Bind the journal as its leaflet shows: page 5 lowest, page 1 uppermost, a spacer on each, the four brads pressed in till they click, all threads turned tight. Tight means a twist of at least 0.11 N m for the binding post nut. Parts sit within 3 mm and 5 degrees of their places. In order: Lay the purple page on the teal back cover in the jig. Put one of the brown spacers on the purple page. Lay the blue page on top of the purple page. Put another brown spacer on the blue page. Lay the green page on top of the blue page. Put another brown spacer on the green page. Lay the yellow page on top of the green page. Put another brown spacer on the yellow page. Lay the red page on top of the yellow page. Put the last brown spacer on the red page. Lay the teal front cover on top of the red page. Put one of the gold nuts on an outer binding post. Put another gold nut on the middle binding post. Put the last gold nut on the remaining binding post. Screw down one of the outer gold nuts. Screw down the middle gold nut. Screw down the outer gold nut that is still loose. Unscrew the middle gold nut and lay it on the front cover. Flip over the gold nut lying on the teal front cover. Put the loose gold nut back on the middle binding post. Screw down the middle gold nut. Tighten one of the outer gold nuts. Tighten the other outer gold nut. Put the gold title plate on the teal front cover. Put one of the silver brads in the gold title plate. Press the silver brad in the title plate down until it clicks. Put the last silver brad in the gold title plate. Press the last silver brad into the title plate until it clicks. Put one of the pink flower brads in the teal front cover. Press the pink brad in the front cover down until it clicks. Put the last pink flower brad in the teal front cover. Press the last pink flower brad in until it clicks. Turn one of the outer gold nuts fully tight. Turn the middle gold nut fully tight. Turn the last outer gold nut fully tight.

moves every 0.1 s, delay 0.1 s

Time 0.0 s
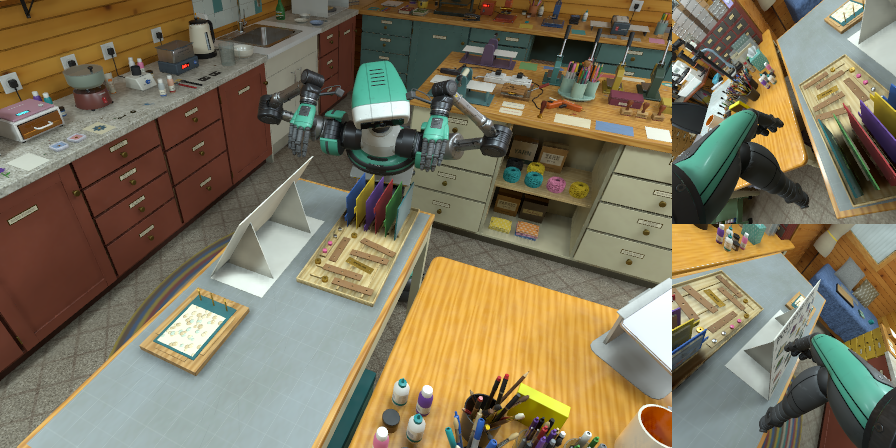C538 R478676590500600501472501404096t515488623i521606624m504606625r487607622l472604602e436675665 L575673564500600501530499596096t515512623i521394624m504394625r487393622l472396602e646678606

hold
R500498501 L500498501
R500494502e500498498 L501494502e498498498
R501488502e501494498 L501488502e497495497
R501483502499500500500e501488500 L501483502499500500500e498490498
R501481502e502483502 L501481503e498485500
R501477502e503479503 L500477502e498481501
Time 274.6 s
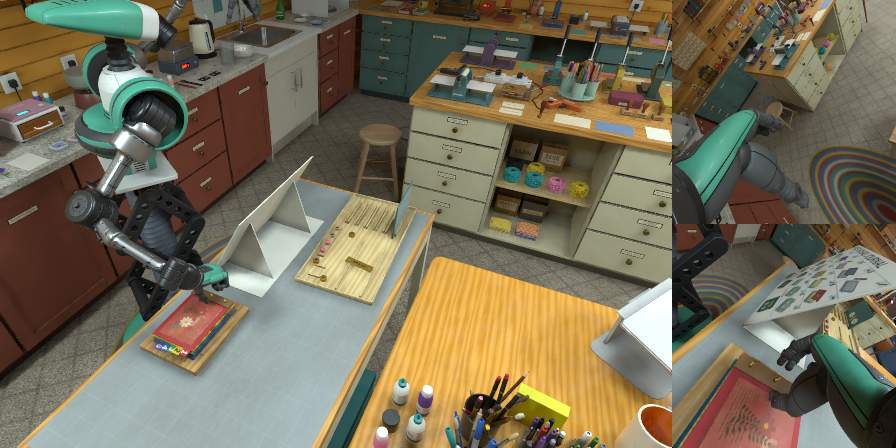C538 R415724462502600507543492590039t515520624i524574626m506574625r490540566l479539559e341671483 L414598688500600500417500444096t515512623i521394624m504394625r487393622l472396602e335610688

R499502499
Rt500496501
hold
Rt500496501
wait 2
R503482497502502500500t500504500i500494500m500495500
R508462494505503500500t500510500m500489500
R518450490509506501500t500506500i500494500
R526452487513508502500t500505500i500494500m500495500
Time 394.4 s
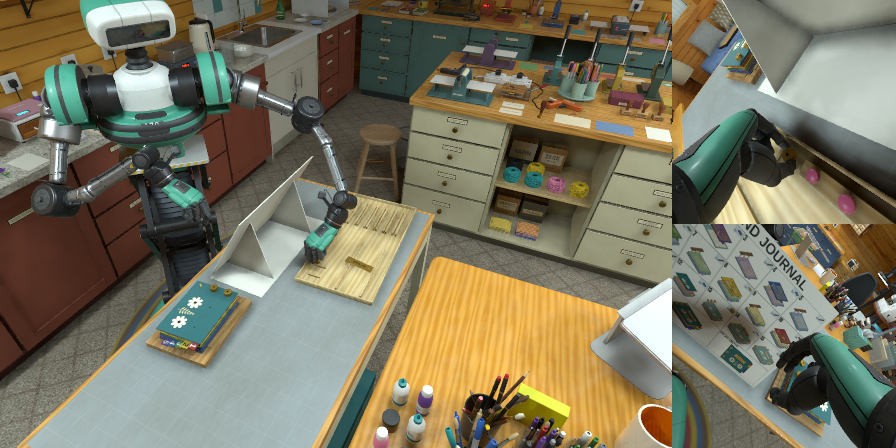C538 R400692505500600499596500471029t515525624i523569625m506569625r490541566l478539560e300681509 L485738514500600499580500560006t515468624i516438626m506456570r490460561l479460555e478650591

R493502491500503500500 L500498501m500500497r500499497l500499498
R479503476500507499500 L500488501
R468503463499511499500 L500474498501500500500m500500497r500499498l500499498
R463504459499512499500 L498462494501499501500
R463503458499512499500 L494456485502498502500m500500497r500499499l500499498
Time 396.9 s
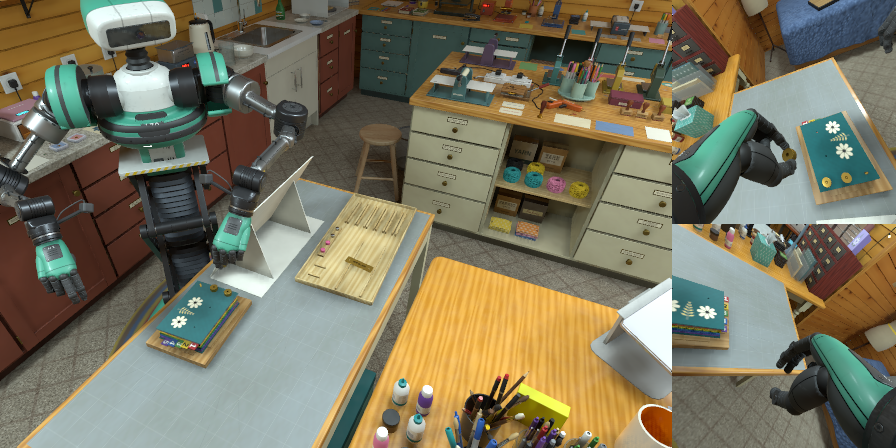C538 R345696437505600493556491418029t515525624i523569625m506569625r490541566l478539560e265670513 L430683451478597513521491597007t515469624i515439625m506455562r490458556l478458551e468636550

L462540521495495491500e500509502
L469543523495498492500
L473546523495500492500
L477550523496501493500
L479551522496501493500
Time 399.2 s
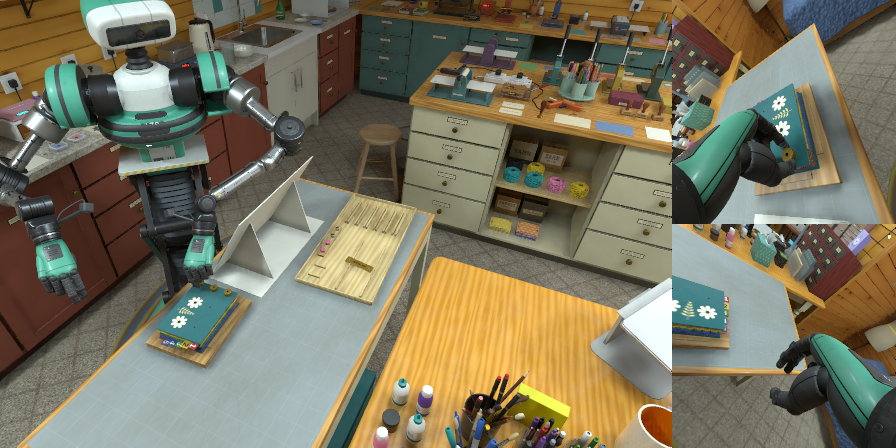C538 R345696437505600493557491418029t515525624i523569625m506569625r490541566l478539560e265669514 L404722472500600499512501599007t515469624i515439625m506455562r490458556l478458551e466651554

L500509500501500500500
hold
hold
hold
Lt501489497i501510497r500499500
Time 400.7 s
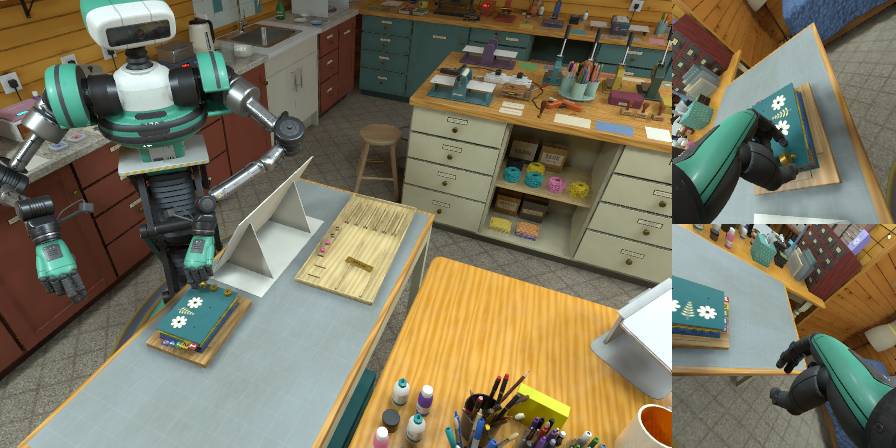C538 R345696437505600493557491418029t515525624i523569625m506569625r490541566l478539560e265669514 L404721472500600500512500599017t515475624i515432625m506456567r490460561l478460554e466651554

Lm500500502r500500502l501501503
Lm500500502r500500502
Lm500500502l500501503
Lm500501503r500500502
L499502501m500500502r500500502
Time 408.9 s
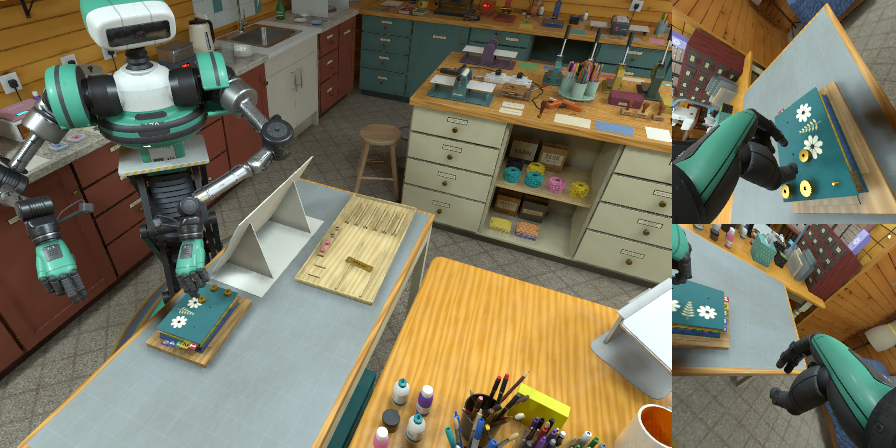C538 R345696437505600493557491418029t515525624i523569625m506569625r490541566l478539560e265670513 L408715458520598498512500599016t515474624i515431626m506456574r490460566l479461560e459648544

L503497500502500515500
hold
hold
L500502500500500500500
hold
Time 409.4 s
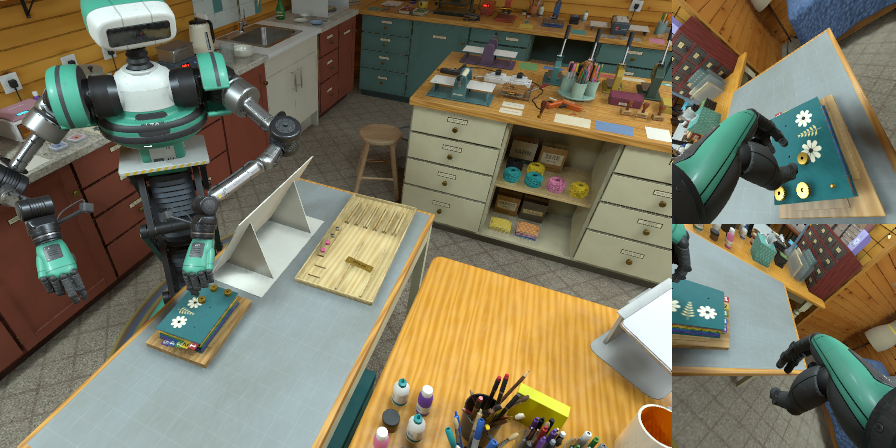C538 R345696437505600493557491418029t515525624i523569625m506569625r490541566l478539560e265670513 L408713458501600500512500599016t515474624i515431626m506456574r490460566l479461560e463648548

hold
Lt500504501i500495501m500500504
Lt499516502i502483502m499499521
Lt500528501i505472501m498478542
Lt500531498i505472498m498445544
Lt501523496i506481496m501446527
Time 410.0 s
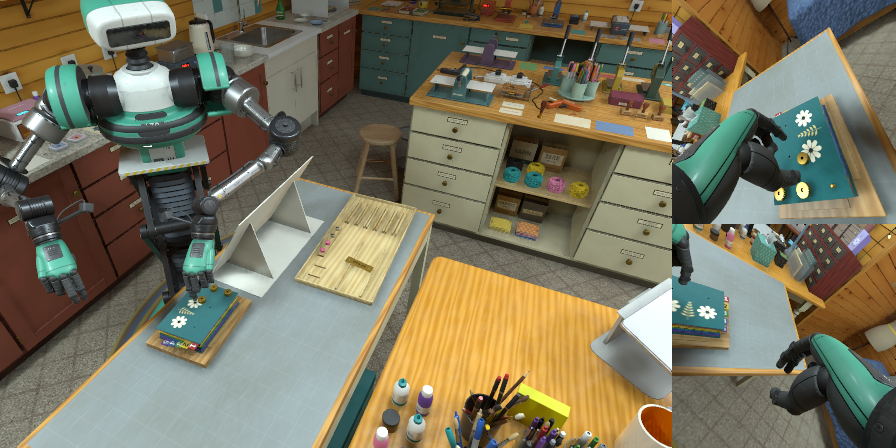C538 R345696437505600493557491418029t515525624i523569625m506569625r490541566l478539560e265670513 L408713458501600500512500599041t515490626i517413628m505454598r490460566l479461560e463648548

Lt500512497m502460507
Lm502483500
hold
hold
hold
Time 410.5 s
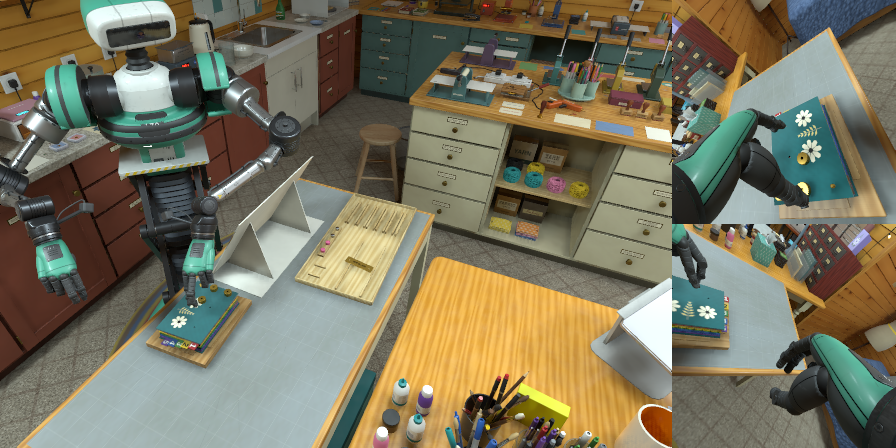C538 R345696437505600493557491418029t515525624i523569625m506569625r490541566l478539560e265670513 L408713458501600500512500599096t515512623i523398626m506394625r490460566l479461560e463648548

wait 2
L500503500t500492502i501500500m500502500
L499505501t500487502i501505500m500508500
L499506501t500484501i501509500m500512500
L499506501t500488500i500506499m500512500
L500507500t500490500i500503498m500512500
L499507500t500489500i500505499m500512500
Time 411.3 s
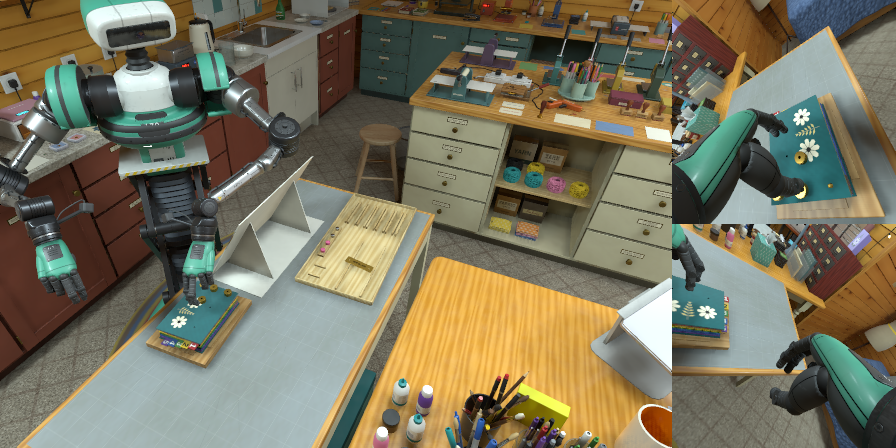C538 R345696437505600493557491418029t515525624i523569625m506569625r490541566l478539560e265670513 L408715459501600500512500599072t515495625i524408626m506407625r490460566l479461560e463649548

L499506500t500487500i500510500m500512500
L499506500500500501500t500489500i500511500m500512500
L500506500t500491500i500511500m500512500
L500506501t500498500i500511500m500505500
L499504501t500498500i500505500m500505500
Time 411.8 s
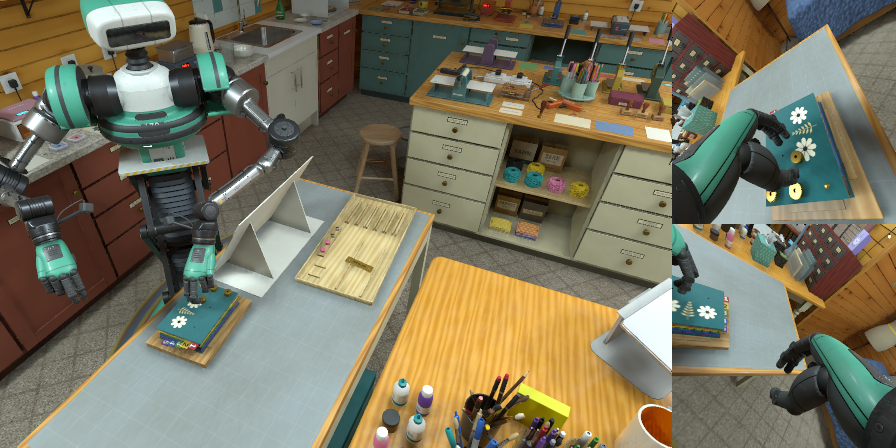C538 R345696437505600493557491418029t515525624i523569625m506569625r490541566l478539560e265670513 L408718458500600500512500599040t515479625i524422626m506426625r490460566l479461560e462650548

L499504500t500498500i500506500m500503500
L499509500t500497499i500502499
L500515500t500499500i500503500
L500517501t500499500
L501514500i500501500
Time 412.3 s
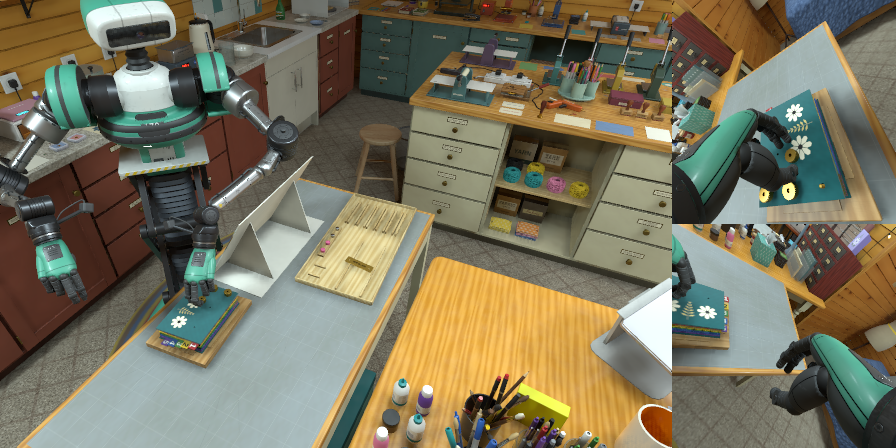C538 R345696437505600493557491418029t515525624i523569625m506569625r490541566l478539560e265670513 L408722459500600500512500599033t515477624i524429625m506430625r490460566l479461560e461652548

L500510500
hold
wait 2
L501503500
Lt501497500i500502500m500503500
L501502500t500495500i500505500m500505500
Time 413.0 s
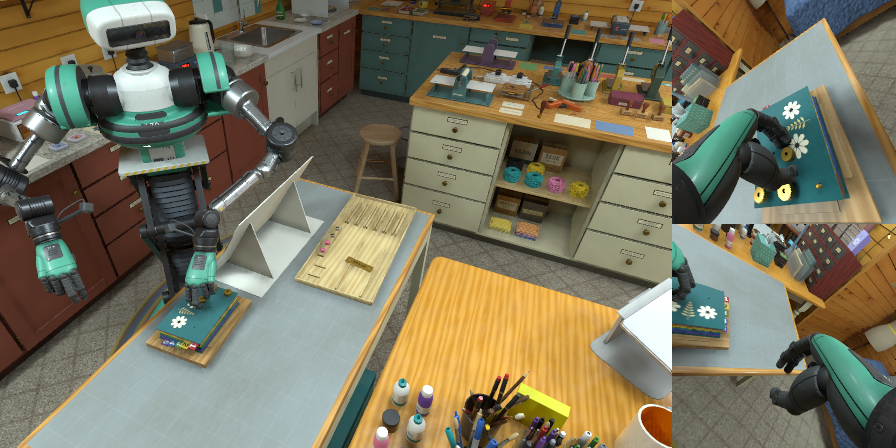C538 R345696437505600493557491418029t515525624i523569625m506569625r490541566l478539560e265670513 L407724459500600500512500599032t515477624i524430625m506430625r490460566l479461560e460653548

Lt500495500m500505500
Lt500494500i500505500m500505500
Lt500494500i500505500m500505500
Lt500494500i500505500m500505500
Lt500493499i500505500m500505500
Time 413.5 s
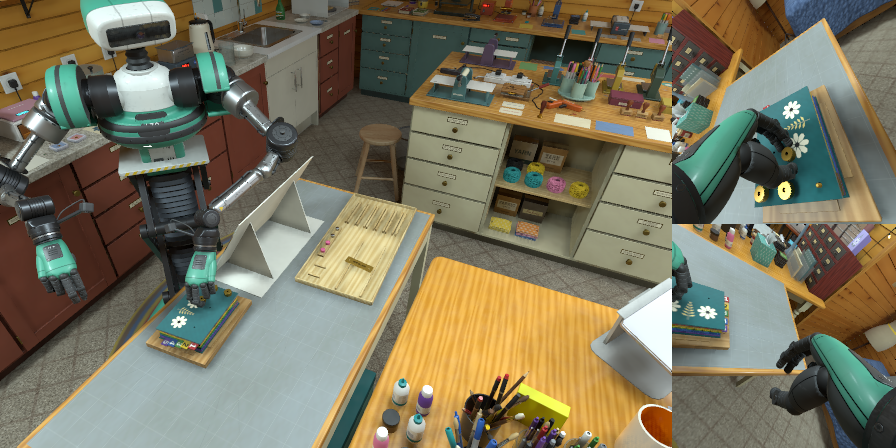C538 R345696437505600493557491418029t515525624i523569625m506569625r490541566l478539560e265670513 L408724459500600500512500599022t515473625i524437625m506437625r490460566l479461560e460653548

Lt500493499i500505500m500505500
Lt500497499i500505500m500503500
Lt501492498i499502499m500502498
Lt501487496i499503498m500504497r500500498l500500498
R500501500 Lt502482495i499505498m500506497r500500497
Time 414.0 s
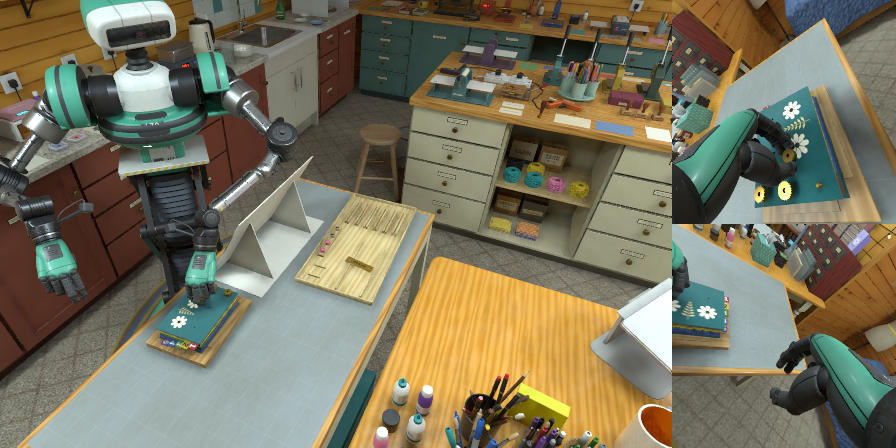C538 R345696437505600493557491418029t515525624i523569625m506569625r490541566l478539560e265670513 L407724459500600500512500599015t515471625i524442626m506441626r490460566l479461560e460653548

Li499506497l501500497
Lr500500497
Lt501485496i498507498r500500497l501499497
Lr500500497
hold
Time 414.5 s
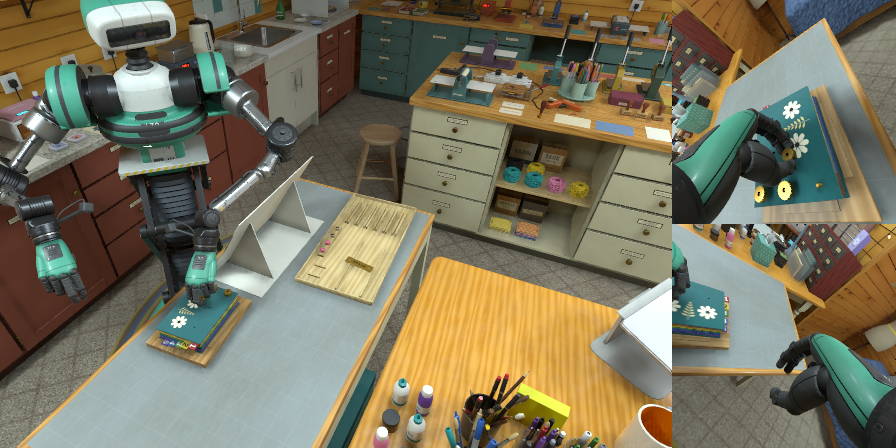C538 R345696437505600493557491418029t515525624i523569625m506569625r490541566l478539560e265670513 L408724459500600500512500599013t515469624i524441625m506441625r491460562l480461556e461653548

Lr500500497l500500498
L500499500
L500492500
L498488505m499507497r499499498l500499498e506490501
L494490514
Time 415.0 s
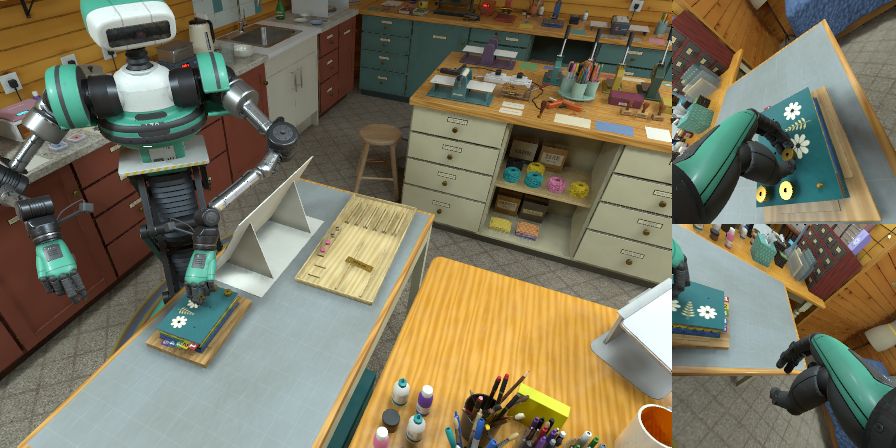C538 R345696437505600493557491418029t515525624i523569625m506569625r490541566l478539560e265670513 L407722459500600500512500599013t515468625i523440626m506441625r491460558l479460553e461653548

L490496522
L488498525t502486496i499508497r500498499l500499499
L491500520
L495501511
hold
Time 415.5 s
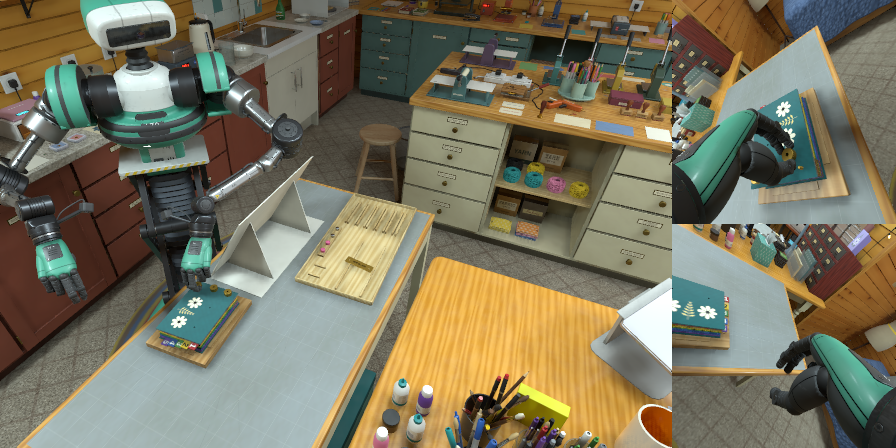C538 R345696437505600493557491418029t515525624i523569625m506569625r490541566l478539560e265670513 L403719469500600500512500599013t515468625i524441625m505441625r490458556l478459551e464652552

hold
hold
L500501506500501500500
L500502512
L501504512
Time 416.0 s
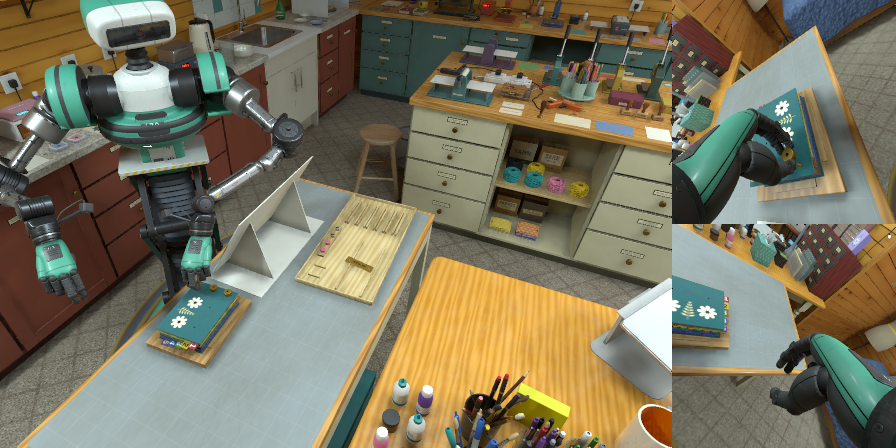C538 R345696437505600493557491418029t515525624i523569625m506569625r490541566l478539560e265670513 L403719469500600500512500599013t515468625i524441625m505441625r490458556l478459551e465652553

L501506507
L500507502
L499508500
L499507500
L500507500
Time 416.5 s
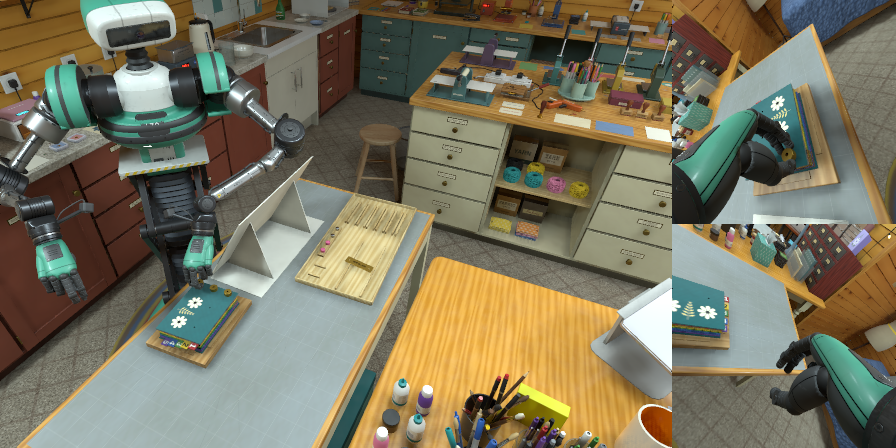C538 R345696437505600493557491418029t515525624i523569625m506569625r490541566l478539560e265670513 L403722473500600500513500599013t515469625i524441625m505441625r490458556l478459551e466653555

L501505500
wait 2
Lt500492498i499503499m500503499
Lt499500500i500501500m500501500
Lt500501500i500499500m500499500
Lt500501500i500498500m500498500
Lt500502500i500498500m500497500
Lt500502500i500497500m500497500
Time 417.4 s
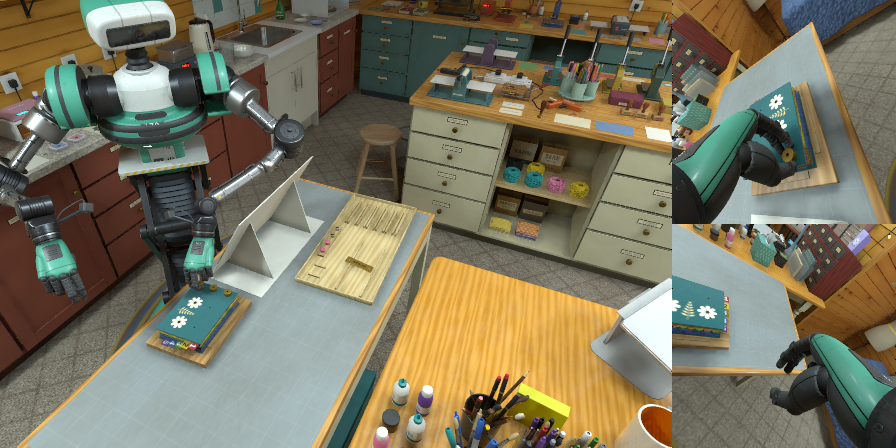C538 R345696437505600493557491418029t515525624i523569625m506569625r490541566l478539560e265670513 L403723473500600500513500599017t515471625i524439625m505440625r490458556l478459551e465654555

Lt500506500i500493500m500492500r500500503l500500502
L499501500t500504500i500493500r500501504l500501503
Lm501495500r500502508l501502506
Lt501500499r500501506l500501504
Ll500500503
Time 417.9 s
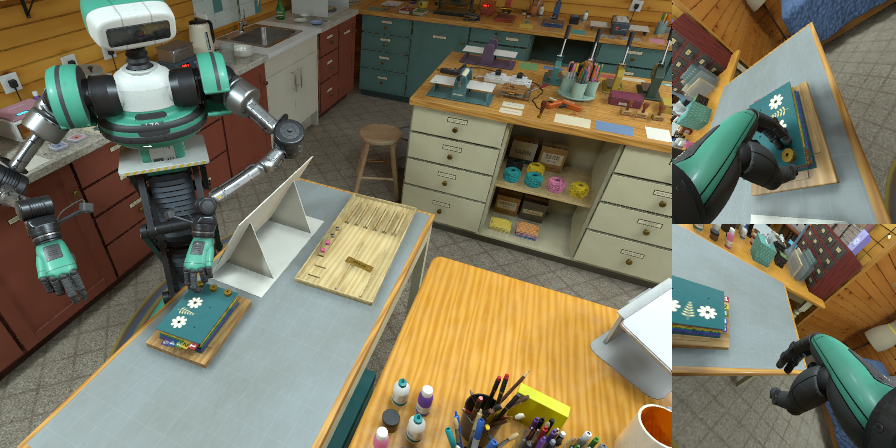C538 R345696437505600493557491418029t515525624i523569625m506569625r490541566l478539560e265670513 L403723473500600500513500599030t514476625i524432625m506432625r490459561l478460554e465654555

Lr500500502l500500502
Lr500500502
hold
L500499500l500500501
L500494500
L500493500
L500496500
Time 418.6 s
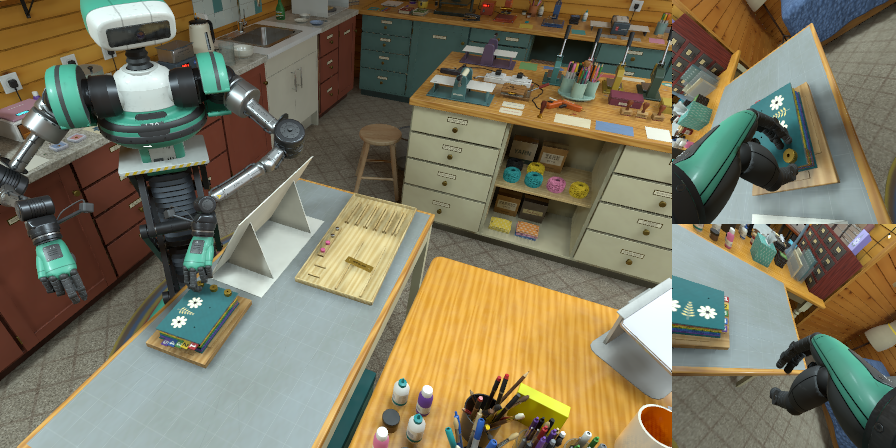C538 R345696437505600493557491418029t515525624i523569625m506569625r490541566l478539560e265670513 L403722473500600500513500599030t515476624i524431625m506431625r490459566l478460559e465653555

Ll501501501
hold
hold
L500485500e504489499
L500469500e507482498
L500458500
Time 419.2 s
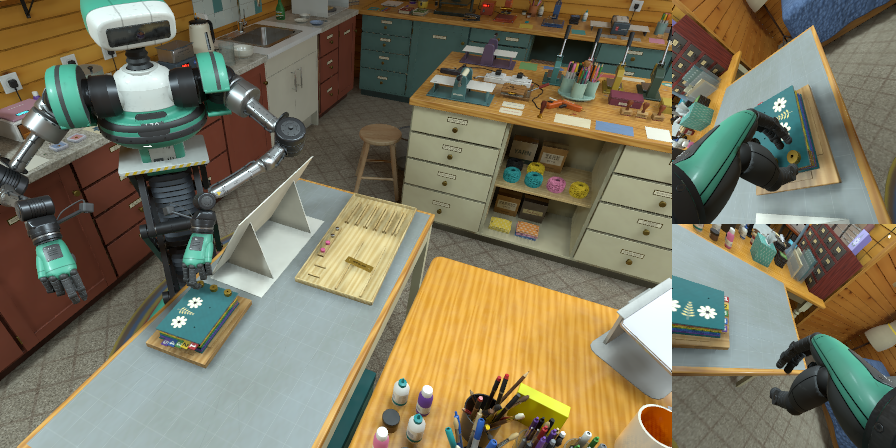C538 R345696437505600493557491418029t515525624i523569625m506569625r490541566l478539560e265670513 L403717472500600500513500599030t515476624i524431625m506431625r490459566l479461560e466652555

L500462500
L500474500
hold
L500500500
hold
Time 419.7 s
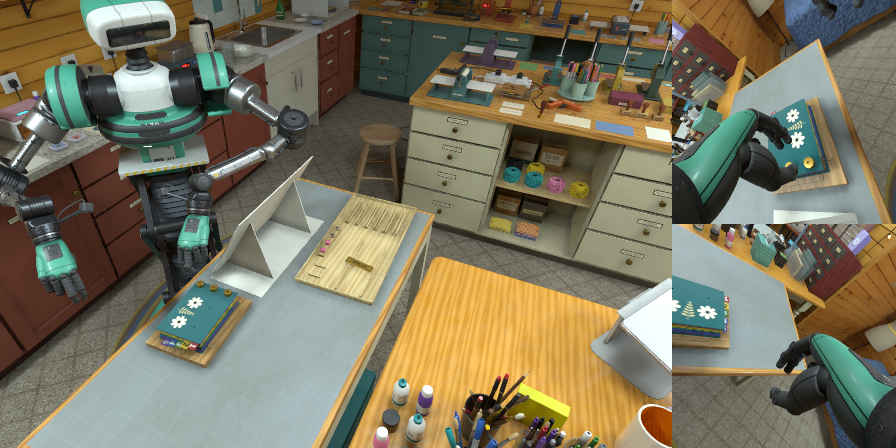C538 R345696437505600493557491418029t515525624i523569625m506569625r490541566l478539560e265670513 L403704473500600500513500599030t515476624i524431625m506431625r490459566l479461560e469645555

hold
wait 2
B501497503
B502492508
B503485514
B505478519
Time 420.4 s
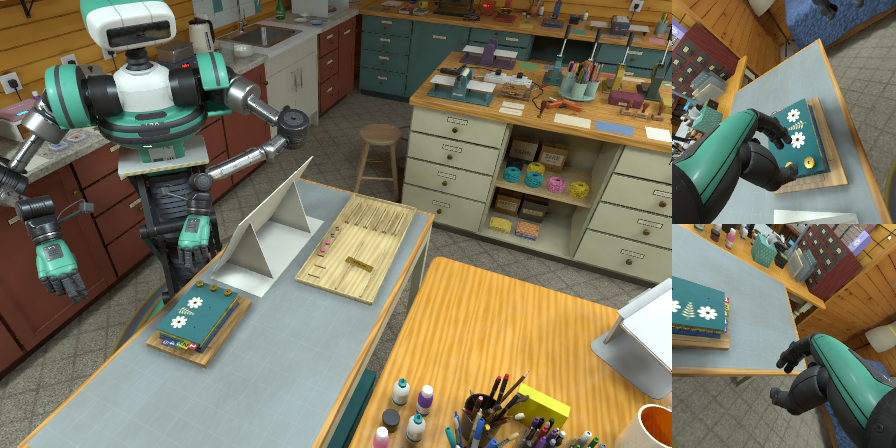C538 R345696437505600493557491418029t515525624i523569625m506569625r490541566l478539560e264670512 L403704473500600500512500599030t515476624i524431625m506431625r490459566l479461560e468645555

B507471525
B509465531
B510460537
B512455542
B513450546
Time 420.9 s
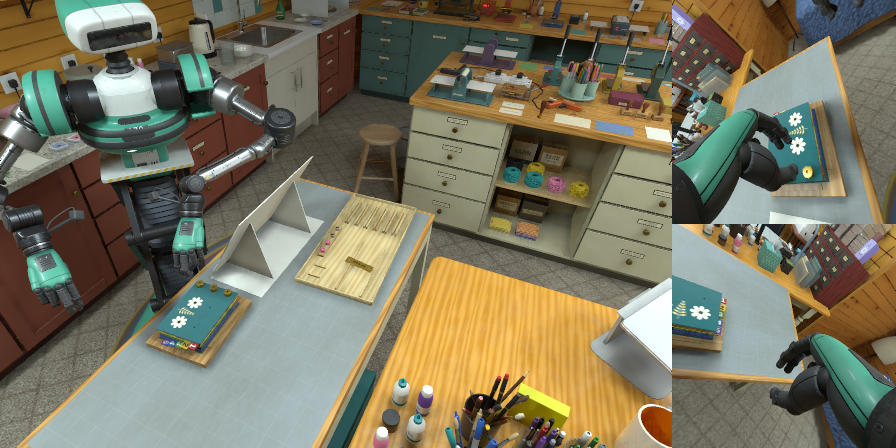C538 R346696427505600493565491424029t515525624i523569625m506569625r490541566l478539560e258670495 L400704469500600500503500600030t515476624i524431625m506431625r490459566l479461560e457645557

B515445550
B516441554
B518437558
B518434561
B519431563
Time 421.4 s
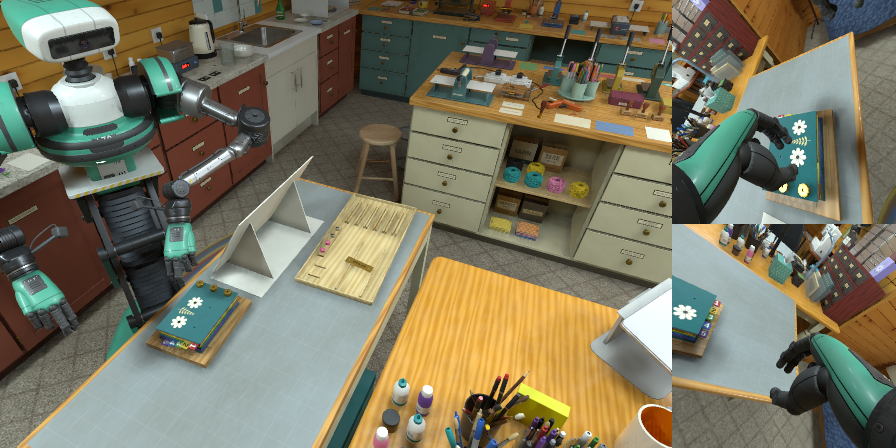C538 R350696411507600494577491437029t515525624i523569625m506569625r490541566l478539560e252670462 L396704461500600500485500599030t515476624i524431625m506431625r490459566l479461560e436645558

B520429565
B521427567
B521427568
B522426568
B522426568
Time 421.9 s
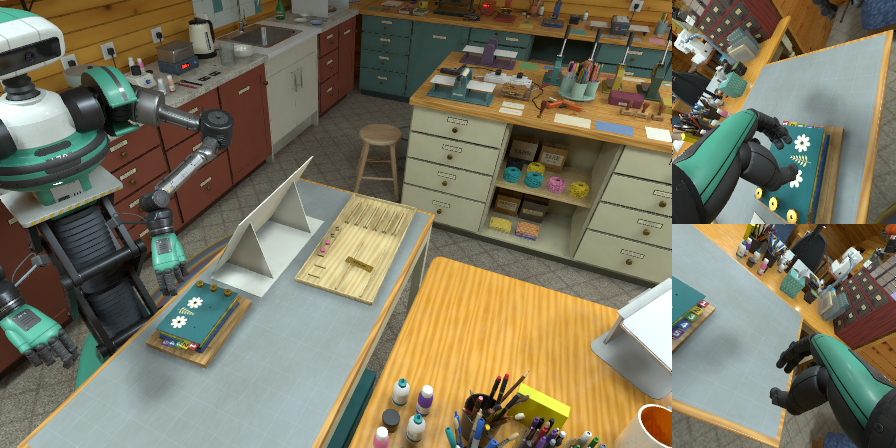C538 R358697389508600497589492456029t515525624i523569625m506569625r490541566l478539560e252670419 L392705448500600501463499593030t515476624i524431625m506431625r490459566l479461560e410645555

B521427567
B519430566
B519432564
B519433561
B519435559
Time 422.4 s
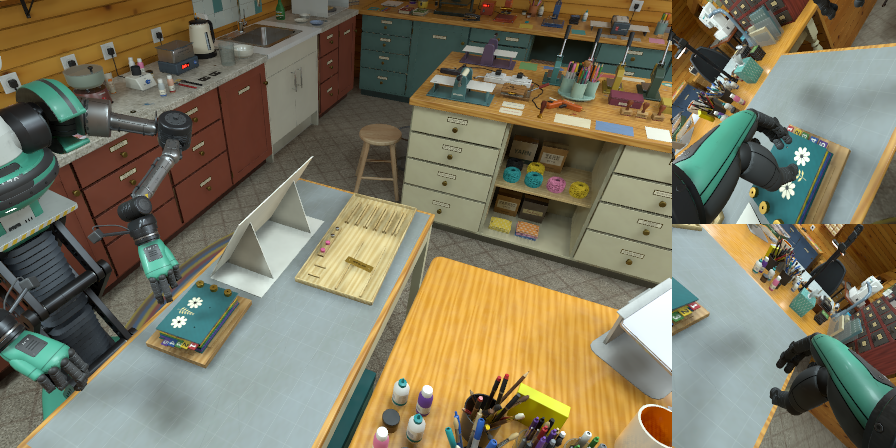C538 R370694376510599497597490478029t515525624i523569625m506569625r490541566l478539560e265670376 L389702441501600499442501582030t515476624i524431625m506431625r490459566l479461560e384645547

B518438556
B516443553
L499500506 B514448548
B511453543
B510458538
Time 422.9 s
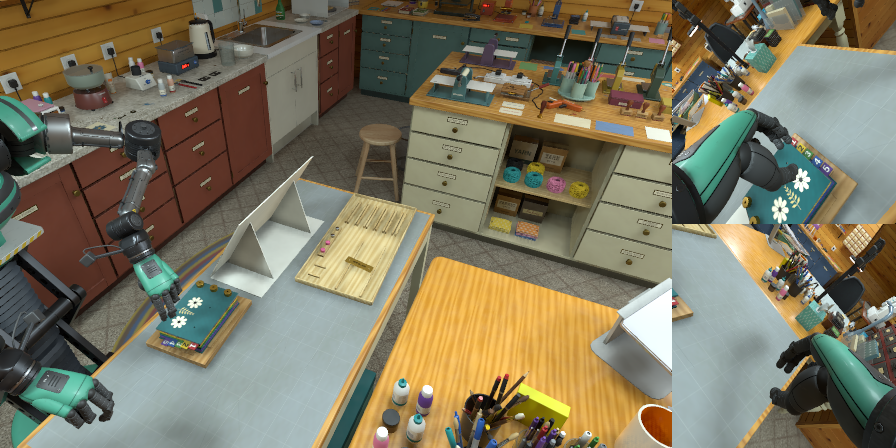C538 R387696361509600500600491497029t515525624i523569625m506569625r490541566l478539560e282670344 L393704429500600500428500569030t515476624i524431625m506431625r490459566l479461560e366645533

B509463533
B508469528
B506476523
B504483517
B503490511
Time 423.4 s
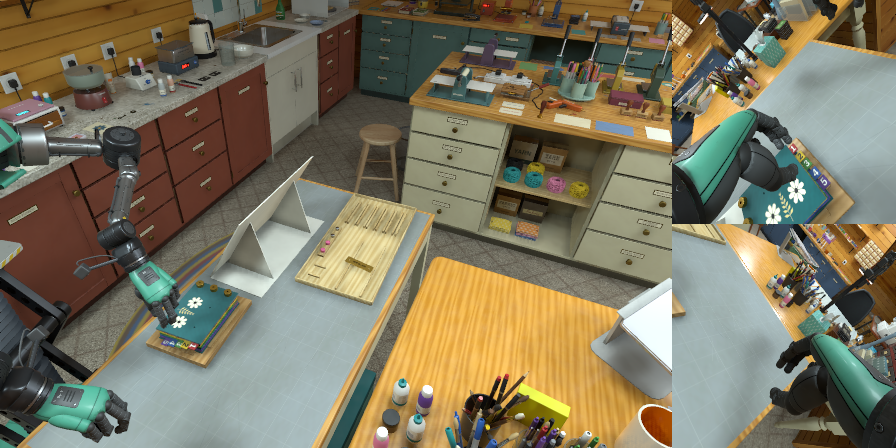C538 R396697355508600501599491508029t515525624i523569625m506569625r490541566l478539560e293670326 L395704423500600500421500561030t515476624i524431625m506431625r490459566l479461560e356645524

hold
hold
hold
hold
hold
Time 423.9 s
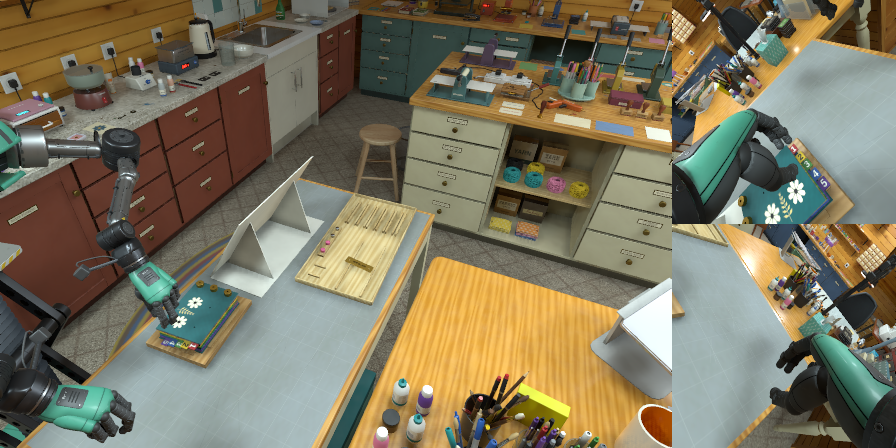C538 R398696355509600501599491510029t515525624i523569625m506569625r490541566l478539560e294670323 L395704423500600500420500559030t515476624i524431625m506431625r490459566l479461560e355645522

hold
hold
hold
hold
L505506520500497500500i500501500
